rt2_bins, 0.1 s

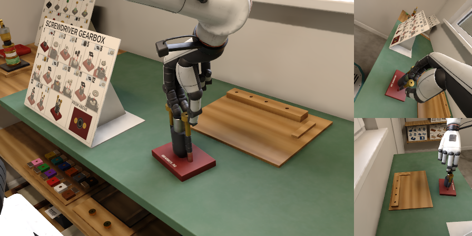R 507 -77 154, 0 1 -100, 32 95 1, 33, tips 21 39 177, 34 93 178, 9 94 178, -14 57 93, -30 55 85. Base. Camera -20 -633 566, 58 65 -49, 71 -70 -8

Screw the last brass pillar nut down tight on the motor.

0 128 128 128 128 128 128 192 128 128 128 128 128 128 128 128 128 128 128 128 128 128 128 128 128 128
